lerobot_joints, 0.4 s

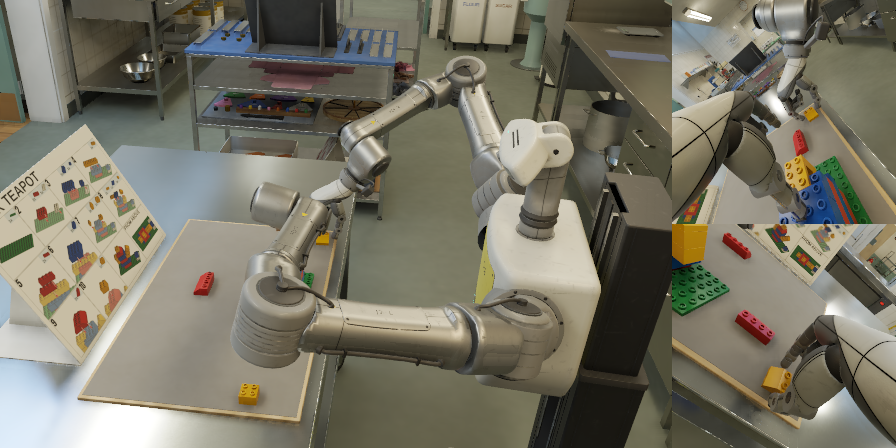R joints 120 94 -123 126 -106 44 -126, 498 -306 877, 0 1 -100, 99 14 0, 24, tips 14 23 134, 16 78 135, 7 47 80, -11 43 71. L joints 96 48 -76 120 92 -34 13, 527 -108 972, 4 -25 -97, -10 96 -26, 74, tips 9 11 133, 16 -112 134, 7 -47 80, -11 -44 71. Torso joints 547. Base. Camera 242 1046 1702, 14 -85 -50, -98 -18 3
{"right_j1.pos": 120.4, "right_j2.pos": 94.3, "right_j3.pos": -123.4, "right_j4.pos": 126.5, "right_j5.pos": -105.6, "right_j6.pos": 43.8, "right_j7.pos": -126.0, "right_grip.pos": 23, "right_thumb_x.pos": 14.0, "right_thumb_y.pos": 22.7, "right_thumb_z.pos": 134.1, "right_index_x.pos": 16.4, "right_index_y.pos": 78.1, "right_index_z.pos": 135.2, "right_middle_x.pos": 6.9, "right_middle_y.pos": 47.0, "right_middle_z.pos": 80.2, "right_ring_x.pos": -10.9, "right_ring_y.pos": 43.3, "right_ring_z.pos": 71.3, "left_j1.pos": 96.3, "left_j2.pos": 48.2, "left_j3.pos": -76.1, "left_j4.pos": 119.9, "left_j5.pos": 92.3, "left_j6.pos": -33.6, "left_j7.pos": 12.6, "left_grip.pos": 71, "left_thumb_x.pos": 8.6, "left_thumb_y.pos": 10.9, "left_thumb_z.pos": 132.8, "left_index_x.pos": 16.4, "left_index_y.pos": -111.8, "left_index_z.pos": 133.8, "left_middle_x.pos": 7.0, "left_middle_y.pos": -47.2, "left_middle_z.pos": 80.0, "left_ring_x.pos": -10.7, "left_ring_y.pos": -43.7, "left_ring_z.pos": 70.9, "t1.pos": 547.0, "forward.pos": 0.0, "left.pos": 0.0, "turn_left.pos": 0.0}

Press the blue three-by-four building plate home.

{"right_j1.pos": 120.6, "right_j2.pos": 94.5, "right_j3.pos": -123.3, "right_j4.pos": 126.6, "right_j5.pos": -105.3, "right_j6.pos": 44.0, "right_j7.pos": -126.1, "right_grip.pos": 15, "right_thumb_x.pos": 15.4, "right_thumb_y.pos": 28.9, "right_thumb_z.pos": 134.0, "right_index_x.pos": 16.5, "right_index_y.pos": 72.9, "right_index_z.pos": 135.3, "right_middle_x.pos": 6.9, "right_middle_y.pos": 46.9, "right_middle_z.pos": 80.9, "right_ring_x.pos": -10.9, "right_ring_y.pos": 43.3, "right_ring_z.pos": 70.7, "left_j1.pos": 98.2, "left_j2.pos": 48.6, "left_j3.pos": -75.3, "left_j4.pos": 117.4, "left_j5.pos": 97.7, "left_j6.pos": -35.2, "left_j7.pos": 9.0, "left_grip.pos": 62, "left_thumb_x.pos": 8.6, "left_thumb_y.pos": 9.9, "left_thumb_z.pos": 133.8, "left_index_x.pos": 16.5, "left_index_y.pos": -94.0, "left_index_z.pos": 135.6, "left_middle_x.pos": 7.0, "left_middle_y.pos": -47.2, "left_middle_z.pos": 80.1, "left_ring_x.pos": -11.2, "left_ring_y.pos": -43.6, "left_ring_z.pos": 70.5, "t1.pos": 545.7, "forward.pos": 0.0, "left.pos": 0.0, "turn_left.pos": 0.0}
